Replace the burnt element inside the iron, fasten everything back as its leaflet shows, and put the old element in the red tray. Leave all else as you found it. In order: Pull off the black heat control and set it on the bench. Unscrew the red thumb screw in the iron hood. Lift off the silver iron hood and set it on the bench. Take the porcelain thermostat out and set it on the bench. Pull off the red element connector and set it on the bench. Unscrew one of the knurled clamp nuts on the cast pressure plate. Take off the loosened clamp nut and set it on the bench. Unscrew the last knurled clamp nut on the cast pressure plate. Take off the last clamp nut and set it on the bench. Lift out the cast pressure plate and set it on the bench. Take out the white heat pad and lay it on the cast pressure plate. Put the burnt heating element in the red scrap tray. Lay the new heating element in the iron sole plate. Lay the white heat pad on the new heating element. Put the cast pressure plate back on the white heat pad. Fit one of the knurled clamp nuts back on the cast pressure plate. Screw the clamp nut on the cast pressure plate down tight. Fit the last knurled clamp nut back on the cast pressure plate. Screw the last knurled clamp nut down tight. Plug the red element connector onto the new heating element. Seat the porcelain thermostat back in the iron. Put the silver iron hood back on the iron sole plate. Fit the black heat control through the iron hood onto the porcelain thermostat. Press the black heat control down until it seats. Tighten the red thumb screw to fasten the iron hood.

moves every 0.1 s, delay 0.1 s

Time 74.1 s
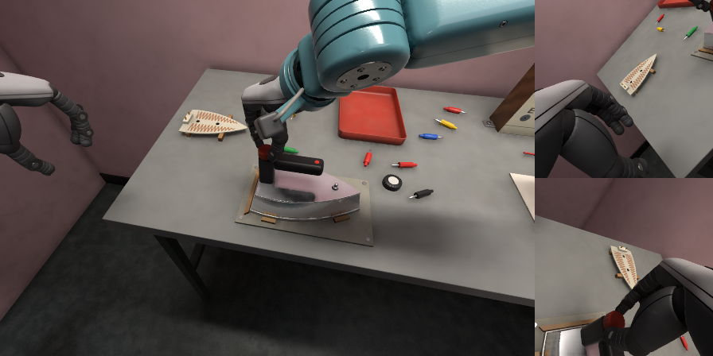C550 R502567326500600501428500569010t516529624i516564626m507544564e592509302 L433560315500600501469501405042t515482624i524425625m506425625e376548251

R500501500499456500500i502483494m500501499
R500501500499456500500e504531508
R500500500499456500500e496544513
R501501501500453500500
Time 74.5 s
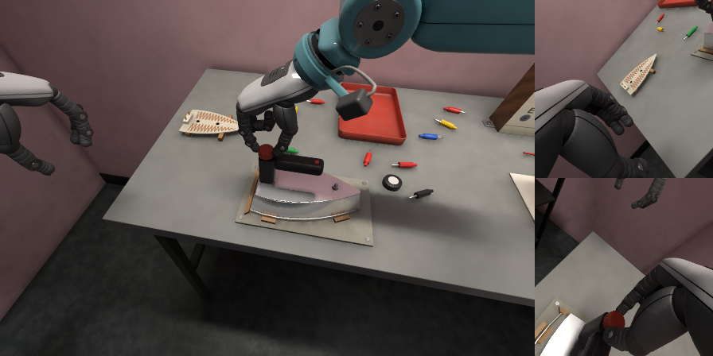C550 R502567326500600500401500512010t516529624i515563626m507545563e595522305 L433559315499600501469501405042t515482624i524425625m506425625e376548252

R501501501500448500500
R501501500500445499500
R501501500500443499500
R501501500500443500500
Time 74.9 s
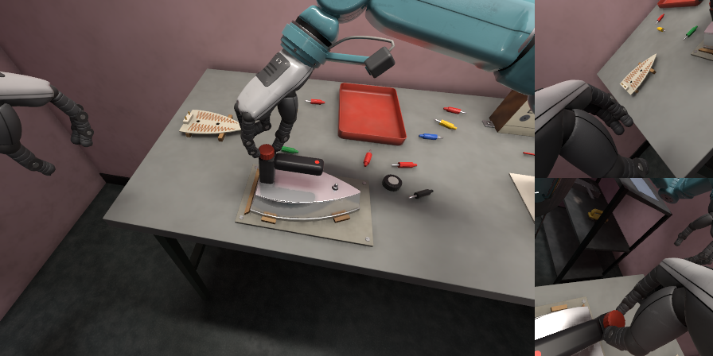C550 R502567326500600500421500439010t516530624i515564626m507545563e581532311 L433560315499600501469500405042t515482624i524425625m506425625e376548252

R500501501500443500500e443499508
R500501500501443499500e443489503
R500501500501443499500e446477497
R500501501501452499500e456477494
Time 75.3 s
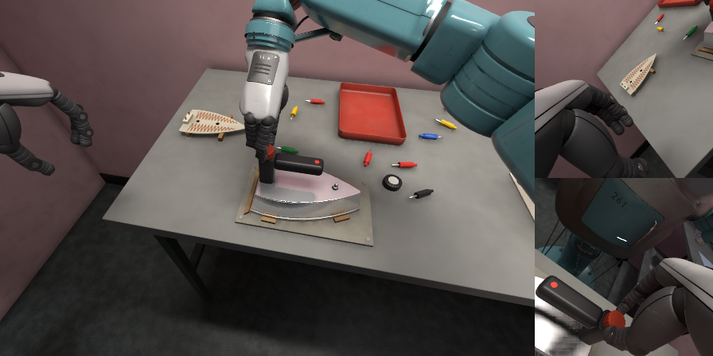C550 R502567326499600499492499400010t516529624i515564626m507545563e558528312 L433559314499600501469500405042t515482624i524425625m506425625e376548252

R501500501501474499500
R501500501501492499500
Rt499514496
hold
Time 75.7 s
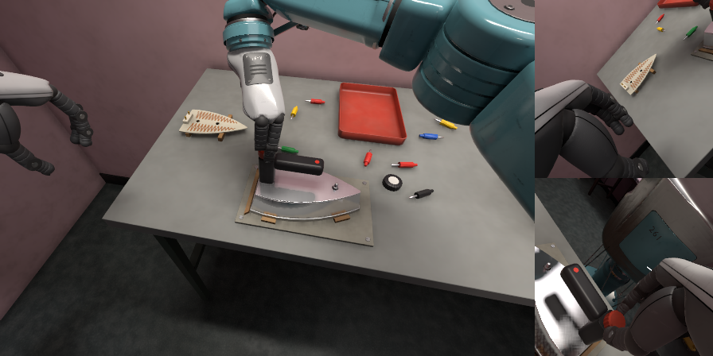C550 R502567326500600499515499401010t516529624i515564626m507545563e551525311 L433559314499600501469501405042t515482624i524425625m506425625e376548252

R500501501501500500500t499512497i502485496
Rt500505499i501494499
Rt501500500i500501500
R500499501500502500500t500499500
R500497500500505500500t500498500i500501500
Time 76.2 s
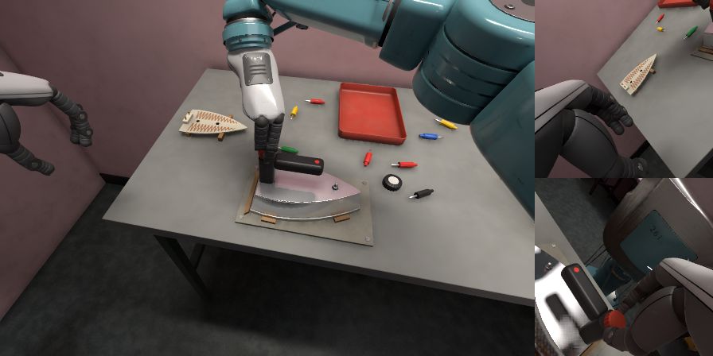C550 R502567326500600500514500401012t516528624i515566626m507545563e552525311 L433559314500600501469501405042t515482624i524425625m506425625e376548252

R500497500500522500500t500497500i500501500
R500499500500542500500t500495500i500504499m500500501e538498503
R501500500500553500500t500496500i500504499m500501504
R501499500500556500500t500498500m500499506e558495496
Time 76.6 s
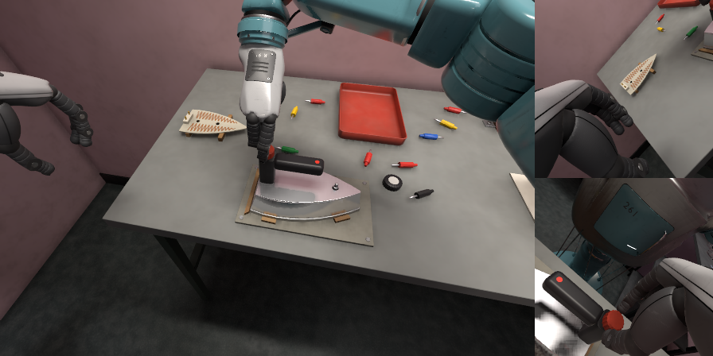C550 R502567326500600501465501406018t515524624i515569625m507545564e565524312 L433559315500600501469501405042t515482624i524425625m506425625e376548251

R500500500500557501500i500501500m500500506
R500500500500557501500m499500505e554488487
R500500500500557501500i500499500m499500502
R500499500500557501500m500500502
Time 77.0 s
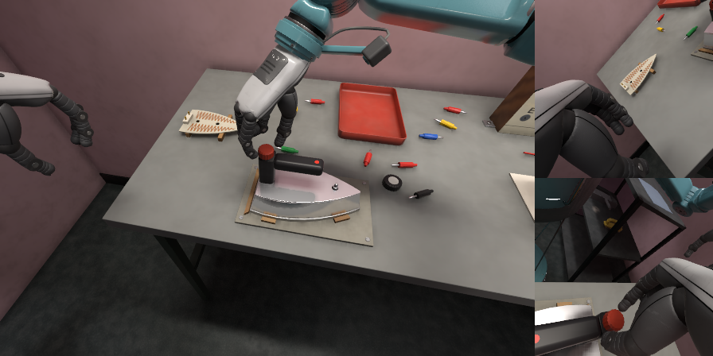C550 R502567326502600501407502463019t515524624i515571625m506545571e587519307 L433560315500600501469501405042t515482624i524425625m506425625e376548251

R500499499500552502500m500500502e526465480
R500499499500546502500e510456479
R500499499500542501500m500500502
R499500499500540501500
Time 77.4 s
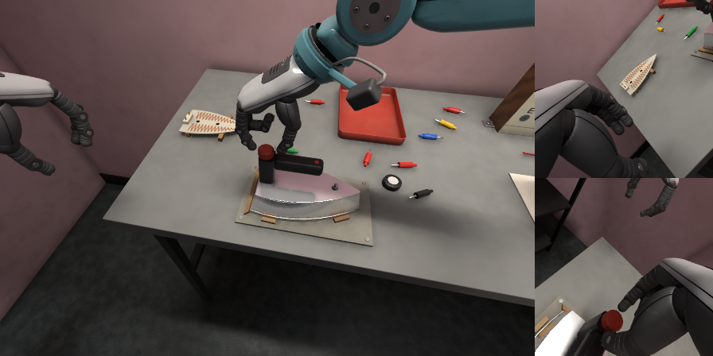C550 R502567326501600500405501531019t515524624i515570625m506544572e592503299 L433560315500600501469500405042t515482624i524425625m506425625e376548252

R500500500500539501500
R500500499500539500500m500499501e481475491
R500500500500544500500e481492502
R499499501500549501500
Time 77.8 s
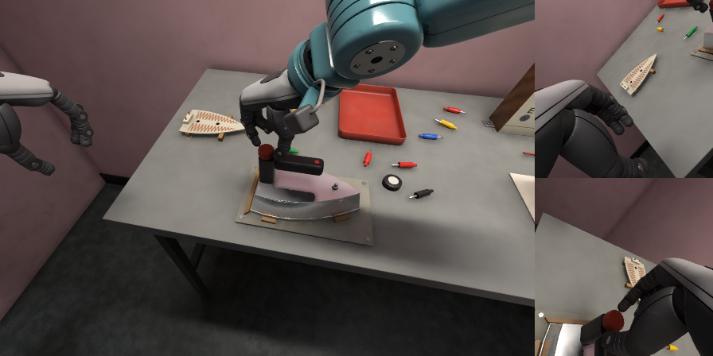C550 R502567326501600500432501573018t515524624i515570625m506544574e587492295 L433559315500600501469501405042t515482624i524425625m506425625e376548252

R499499501500553501500
R499499500500556500500
R499500500500557500500e451503508
R500500500500557499500e454515513
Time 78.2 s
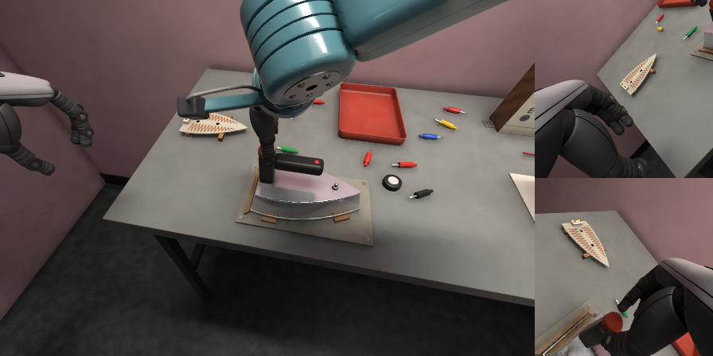C550 R502566326499600500513500599018t515524624i515570625m506543574e567489297 L433559315499600501469501405042t515482624i524425625m506425625e376548252

R500501499500557499500
R500501498500557499500
R499501498499557500500e462519506
R499501499499554500500e473535515
